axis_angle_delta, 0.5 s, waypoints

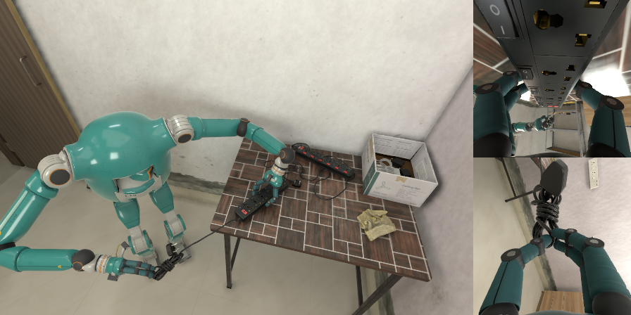R 494 -70 61, 58 79 -18, 28 1 96, 0, tips 0 -9 144, 12 8 144, -12 9 145. L 402 468 22, 8 -54 -84, 99 17 -1, 62, tips 0 37 145, 12 -42 146, -12 -41 147. Camera 977 -8 972, -63 37 -68, 51 86 0

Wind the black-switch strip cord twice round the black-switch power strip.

right position: 0.8 -3.5 0.4; rotation: 0.36 0.84 -0.40 0.2; gripper: 0.0; thumb: 0.0 1.4 -0.7; index: 0.0 -1.3 -0.8; middle: 0.0 -1.3 -0.7
left position: 0.0 0.2 -0.1; rotation: 0.29 -0.82 0.49 0.6; gripper: 4.7; thumb: 0.0 -3.0 -0.9; index: 0.0 1.9 -0.2; middle: 0.0 3.3 -0.7
